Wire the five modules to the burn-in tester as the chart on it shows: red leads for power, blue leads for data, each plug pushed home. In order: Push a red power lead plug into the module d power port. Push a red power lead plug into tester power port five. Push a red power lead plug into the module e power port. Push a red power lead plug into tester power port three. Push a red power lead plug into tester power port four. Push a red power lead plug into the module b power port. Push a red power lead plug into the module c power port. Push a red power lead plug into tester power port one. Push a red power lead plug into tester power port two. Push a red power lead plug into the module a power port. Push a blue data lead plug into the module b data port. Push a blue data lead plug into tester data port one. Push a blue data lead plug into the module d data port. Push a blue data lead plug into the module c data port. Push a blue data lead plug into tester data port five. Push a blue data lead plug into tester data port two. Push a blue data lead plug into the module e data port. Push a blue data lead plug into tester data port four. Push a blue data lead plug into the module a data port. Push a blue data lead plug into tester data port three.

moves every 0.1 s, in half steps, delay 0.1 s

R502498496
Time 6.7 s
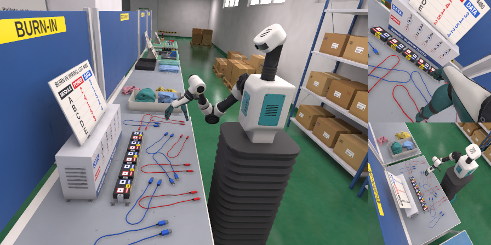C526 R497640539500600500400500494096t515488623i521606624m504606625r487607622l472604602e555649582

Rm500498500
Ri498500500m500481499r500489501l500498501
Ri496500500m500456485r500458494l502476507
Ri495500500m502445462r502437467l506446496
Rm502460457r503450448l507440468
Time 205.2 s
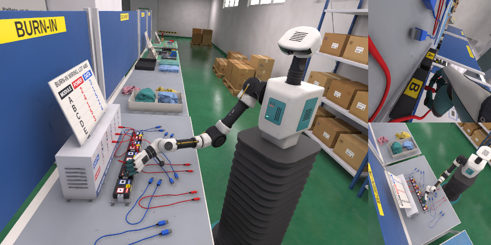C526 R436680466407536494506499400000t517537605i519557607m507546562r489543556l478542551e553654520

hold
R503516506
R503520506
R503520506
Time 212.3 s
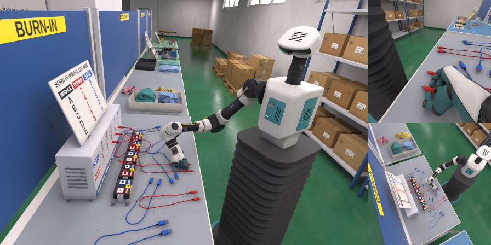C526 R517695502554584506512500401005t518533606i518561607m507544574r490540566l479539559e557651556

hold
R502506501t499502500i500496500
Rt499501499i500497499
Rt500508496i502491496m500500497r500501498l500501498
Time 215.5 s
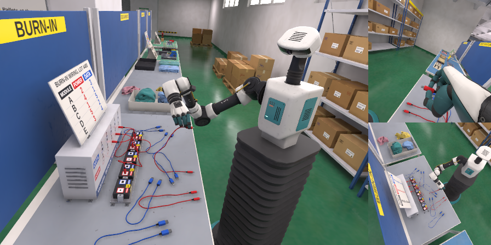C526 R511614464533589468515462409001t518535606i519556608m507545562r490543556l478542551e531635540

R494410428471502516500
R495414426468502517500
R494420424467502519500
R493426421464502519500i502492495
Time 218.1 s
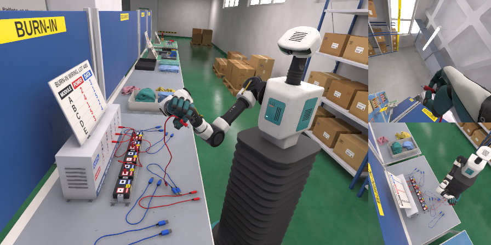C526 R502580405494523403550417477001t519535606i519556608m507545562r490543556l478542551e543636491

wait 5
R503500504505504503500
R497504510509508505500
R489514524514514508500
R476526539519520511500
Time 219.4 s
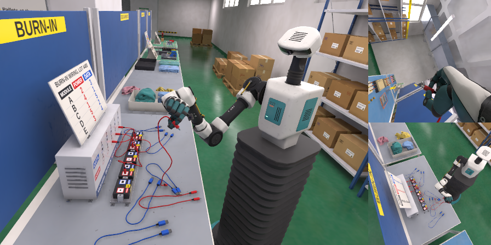C526 R493590418473538412552428453001t519535606i519556608m507545562r490543556l478542551e541641503

R451554569523522512500t500507496
R450556571521522512500t500508496i502492495
R450558571521522512500
R452556572520522513500
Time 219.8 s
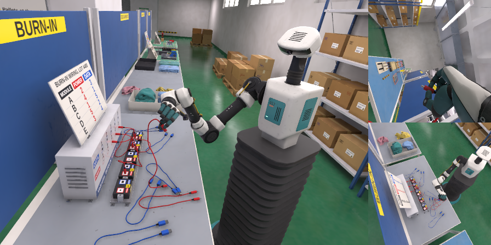C526 R481602432456547423548440436001t519535606i519556608m507545562r490543556l478542551e540644517

R452556572520520513500t500507497
R450558571519520511500
R450560571519520511500
R451558569519522511500
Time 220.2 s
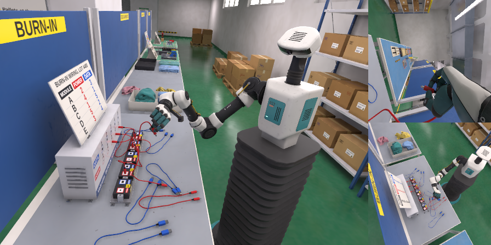C526 R472613445444552435544452424001t518535606i520556608m507545562r490543556l478542551e540645528

R451558569520522513500
R449560568518520512500
R448562570519520511500
R448562570519520511500
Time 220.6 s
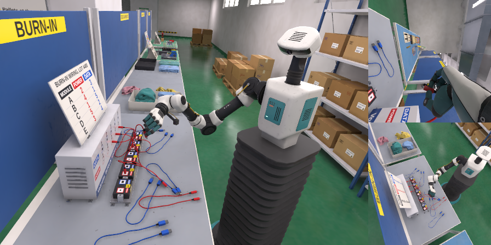C526 R461625459432554451535466413001t518535606i520556608m507545562r490543556l478542551e542645539

R451560569519520511500t501508496
R451564569518520512500t501507497
R451564569518522512500
R451566569521522512500
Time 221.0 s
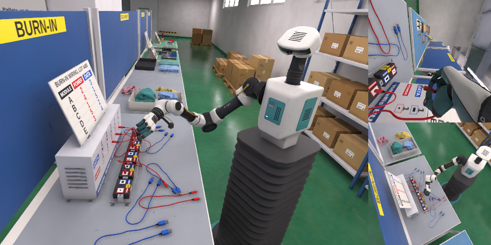C526 R450638474423554467525479406001t518535606i520556608m507545562r490543556l478542551e544645546

R453568565521520512500t501508496
R453570561519520511500t501510495i501490494
R458572557517518511500t501512494i501489492
R466572545513516509500t501514493i502487491
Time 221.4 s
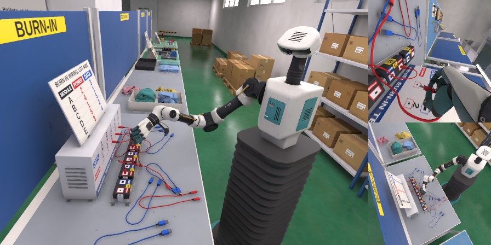C526 R438654490415551488511495401000t518535606i519556608m507545562r490543556l478542551e546647548

R483574527t502515492i502486490
R494572511504504502500t503517490i500485489
R502560501t503515492i501486491
R504550497t502510495i502490494
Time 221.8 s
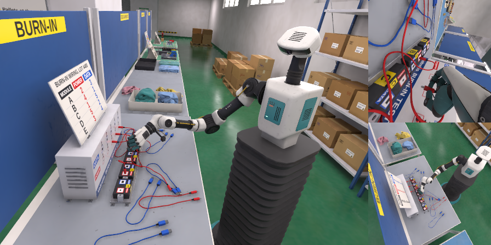C526 R434669495413548495506500400000t518535606i519555607m507545562r490543556l478542551e549649546

R504534497t501507497i501493496
R503520499
hold
R504500500
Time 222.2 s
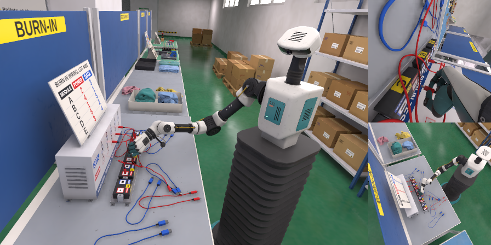C526 R434676495413548495506500400001t518535606i519556607m507545562r490543556l478542551e549650545

hold
R503496499
hold
hold
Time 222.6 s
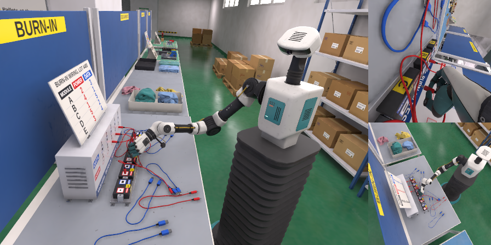C526 R434676495413548495506500400001t518535606i519556607m507545562r490543556l478542551e549650545

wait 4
R503494499
hold
hold
hold
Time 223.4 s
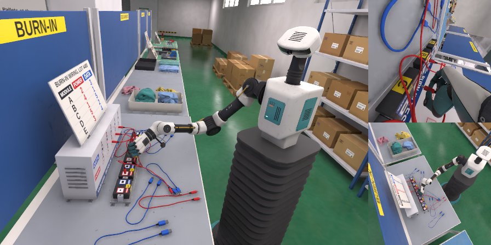C526 R434676495413548495506500400001t518535606i519556607m507545562r490543556l478542551e549650545

R503500499499500506500
R503504499499500515500
R504508497498500520500
R504506500498500520500
R504502500500500513500
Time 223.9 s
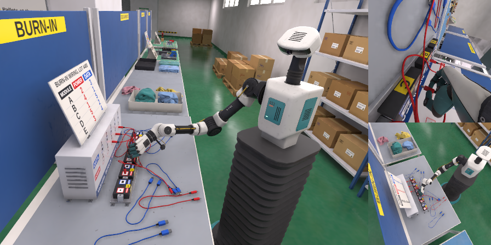C526 R434677495409542494506500400001t518535606i519556607m507545562r490543556l478542551e551651545

hold
hold
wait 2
R503498499
R503500499
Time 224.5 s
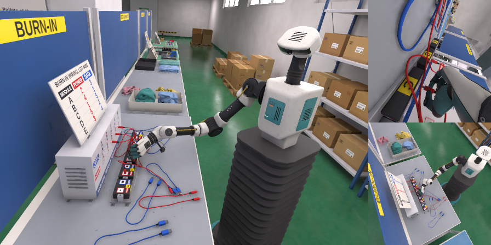C526 R434677495407536494506500400001t518535606i519556607m507545562r490543556l478542551e552652546

R503502499
R501504498
R501504498
R504504497
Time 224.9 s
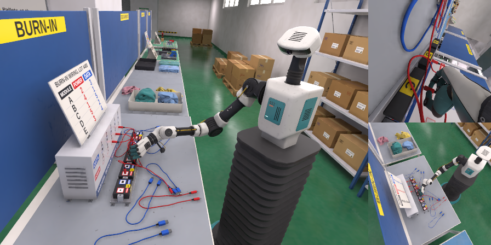C526 R434679495407536494506500400001t518535606i519556607m507545562r490543556l478542551e552652545

R503502499
hold
R503500499
Rt502510495i502491495
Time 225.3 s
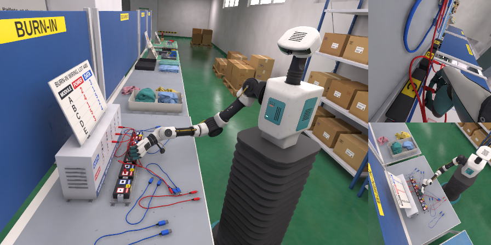C526 R434679495407536494506500400001t518535606i519556607m507545562r490543556l478542551e552652545

Rt502511494i502490494
R503498499t502513493i502488493
Rt503514492i503487492
R503500499t503517490i503485490
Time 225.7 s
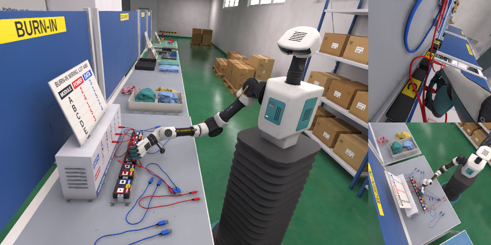C526 R434679495407536494506500400000t518535605i520556608m507545562r490543556l478542551e552652545

R503504499i502484490
R503506499
R503508499
hold
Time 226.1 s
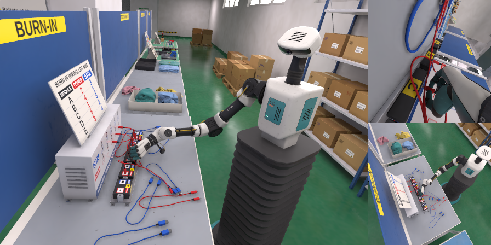C526 R434680495407536494506500400000t518536605i519556607m507545562r490543556l478542551e552652545

R504506500
hold
hold
hold
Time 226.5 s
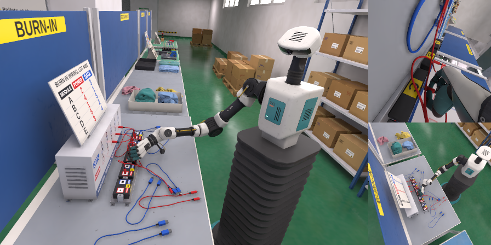C526 R434680495407536494506500400000t518536605i519556607m507545562r490543556l478542551e552652545

R503508499
R503512499
R503512499
hold
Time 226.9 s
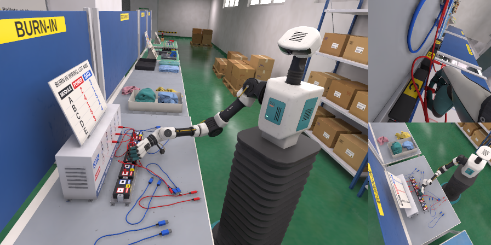C526 R434680495407536494506500400000t517536605i519556607m507545562r490543556l478542551e552652545

hold
R504514500
R504518500
hold
hold
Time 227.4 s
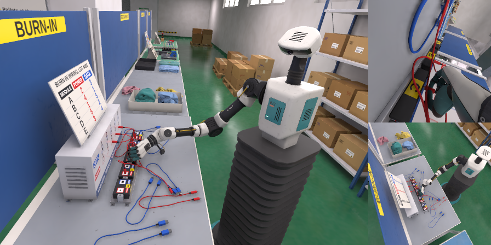C526 R434681495407535494506500400000t517536605i519556607m507545562r490543556l478542551e552652545

hold
R505520503
R509522505
R509522505501500498500
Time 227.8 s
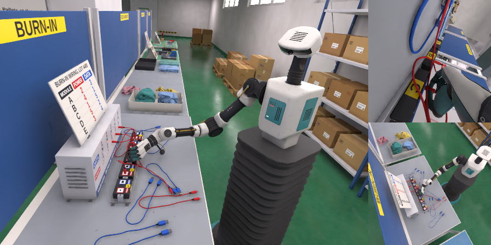C526 R434681495407535494506499400000t517536605i519556607m507545562r490543556l478542551e552652545

hold
hold
R504508500
R504500500t504516492
R503494499
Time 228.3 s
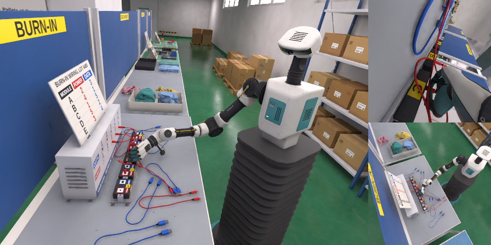C526 R434682495407535494506499400000t517536605i519556608m507545562r490543556l478542551e552652545

R503490499
R501490498
hold
Rt502512493i503488492
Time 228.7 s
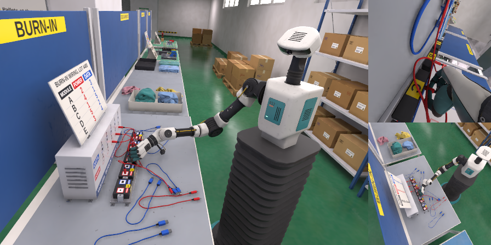C526 R434681495407537494506500400000t519536606i519556608m507545562r490543556l478542551e553652545

Ri503487492
R503492499t502514492i503486491
Rt501508496i502492496
R503494499t499500500i500499500
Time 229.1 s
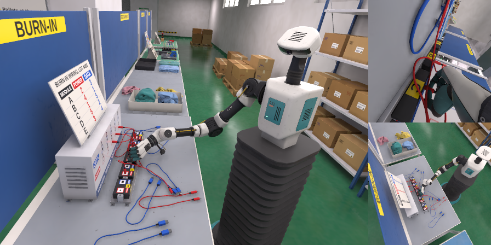C526 R434681495407536494506500400000t519536606i519556608m507545562r490543556l478542551e553652545

R503496499t499498500i499502500
Rt500496500i499504499
R505494498t499494498i498510499m500499503r500499502l500499501
R512492500t499491500i499510499m500499506r500496504l501497503
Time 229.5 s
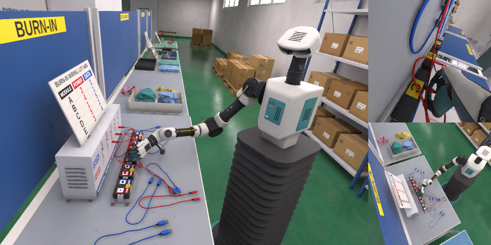C526 R434681495407536494506500400004t519533606i518558608m507545562r490543556l478542551e552652545

R525490500t498496501i499506500r500499505l501498506
R536488501t499499501i500501500m500500506r500499503l500499504
R549484502m500500506r500501504l500500502
R562482504t500501500r500501503l500500502
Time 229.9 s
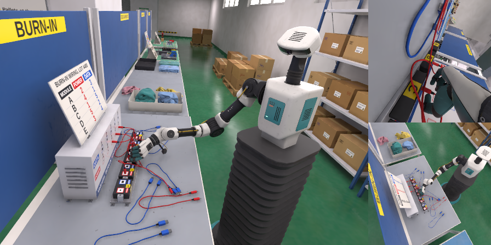C526 R439679495407536494506500400014t517527606i517567607m507544570r490541561l478540556e557654549

R576478503r500501503
R587476504m500500501r500500502
R596470504497500496500t500501500i500499500r500499502l501499502
R600468505494502490500t500504499i500496499m500500499r500499500l501499501
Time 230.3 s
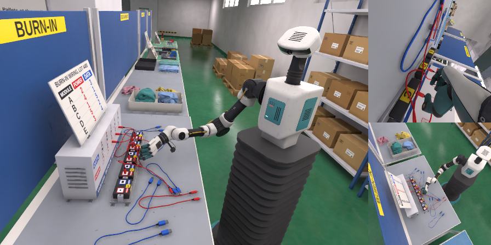C526 R454675496407536494506500400013t517527606i517567607m507544574r490541564l478540558e570656558

R594466503488504480500t500502500i500499500m499500500r500499501l501499501
R584468500482506470500t500505499i500496499m500500498r500500499l500500499
R572468498478506461500t500499501i500501501m500500501r500500501l500500501
R563472493476506457500i500501501
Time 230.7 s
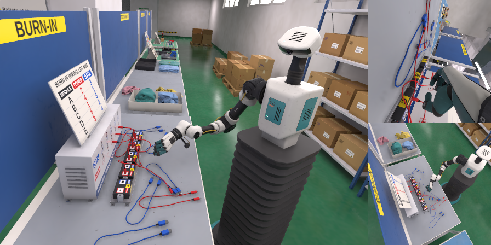C526 R472670497413550493503490401007t517531606i518564607m506544572r490541565l479539558e577653569

R553476490477506458500
R542482489480506462500t500499500
R530486491484506471500
R517492493488504480500
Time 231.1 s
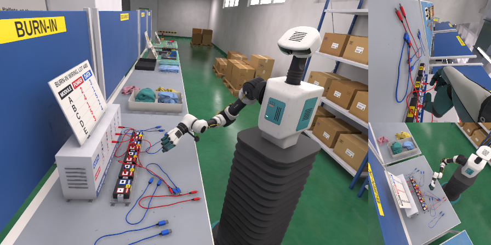C526 R481667496428568488495477403011t517529607i518565608m506544574r490541566l479539560e576649575

R509496496495502488500
R505498496498500495500
hold
hold
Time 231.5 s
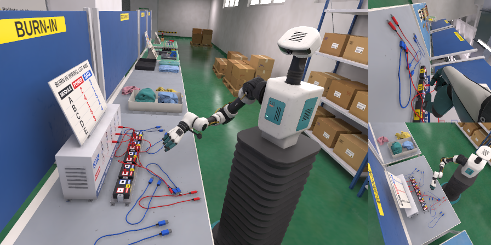C526 R484666495435574485490473404011t517529607i518565608m506544574r490541566l479539560e575646578

hold
hold
R499498497
R497498496
R497500496
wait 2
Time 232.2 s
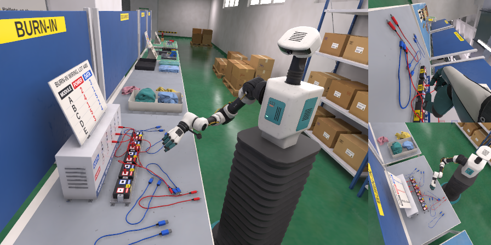C526 R484666495435574485491473404011t517529607i518565608m506544574r490541566l479539560e575647577

hold
hold
B505504496
B513512490
B523521483
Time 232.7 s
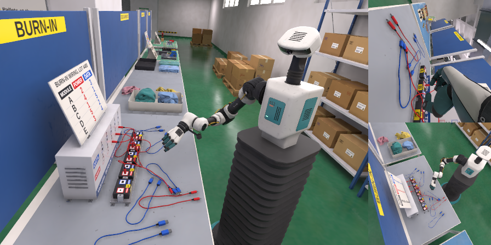C526 R484666496434574486490472404011t517529607i518565608m506544574r490541566l479539560e575647577

B531529477
B538535472
B544540467
B548543464
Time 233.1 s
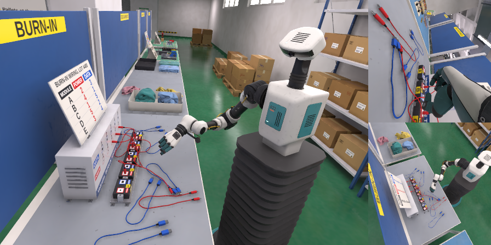C526 R478666485433574491482473406011t517529607i518565608m506544574r490541566l479539560e577648557

B549544464
B548543465
B545540467
B540536470
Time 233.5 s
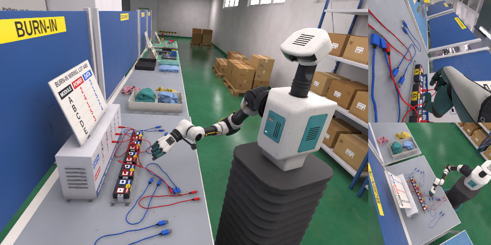C526 R470667473433574499472473408011t517529607i518565608m506544574r490541566l479539560e576647537

B534530474
B527524479
B517516487
hold
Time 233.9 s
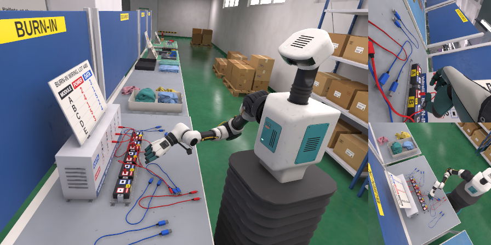C526 R465667468433574503466473410011t517529607i518565608m506544574r490541566l479539560e575646525

hold
hold
R502496501
hold
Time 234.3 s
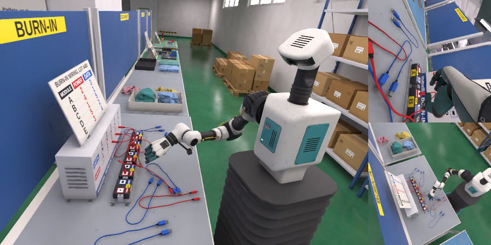C526 R466667469433574503466473410011t517529607i518565608m506544574r490541566l479539560e575646525

hold
hold
hold
hold
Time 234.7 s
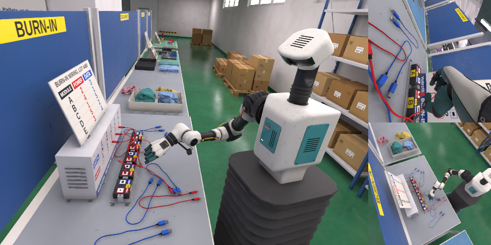C526 R466666468433574503466473410011t517529607i518565608m506544574r490541566l479539560e575647524

R501500498497502494500
R502502496493506485500
R507508492485510473500
R515514490478514461500
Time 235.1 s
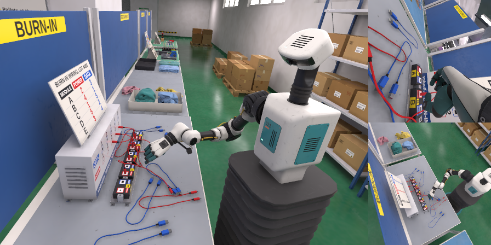C526 R466667468438578502462472412011t517529607i518565608m506544574r490541566l479539560e574647524

R526520487472516451500
R534524484469518444500
R540528481468520442500
R542528477468520442500
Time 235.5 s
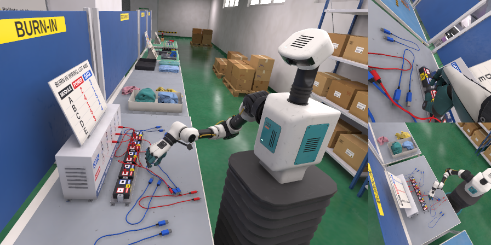C526 R472673465467594491443472422011t517529607i518565608m506544574r490541566l479539560e571645526

R545528477468520442500
R544528478468520442500
R544528478470520443500
R541528479471518445500
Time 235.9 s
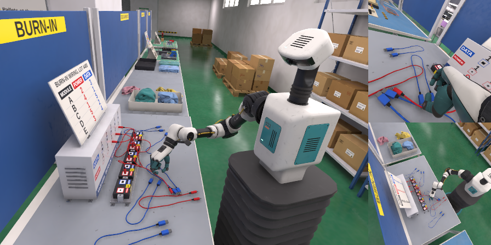C526 R484680460507595469422486439011t517529607i518565608m506544574r490541566l479539560e569644527

R535526482475514454500
R527526488479512463500
R518522492487508477500
R511520492493504487500
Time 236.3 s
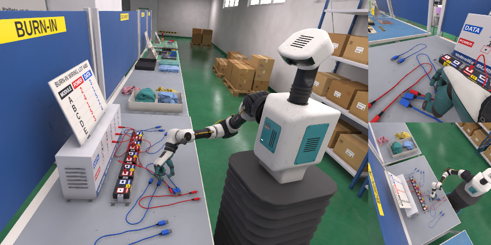C526 R490685457527585455415499447011t517529607i518565608m506544574r490541566l479539560e570644526

R505512496
hold
hold
R506504485
R511510472
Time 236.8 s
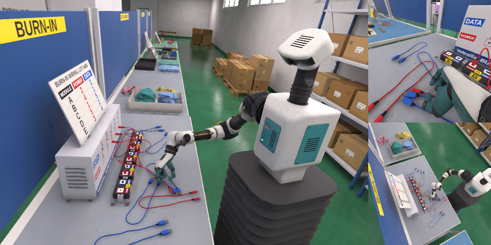C526 R491686457529584454415500447011t517529607i518565608m506544574r490541566l479539560e571646524

R513514464
R511514463
R512516466
R511516467500502500500
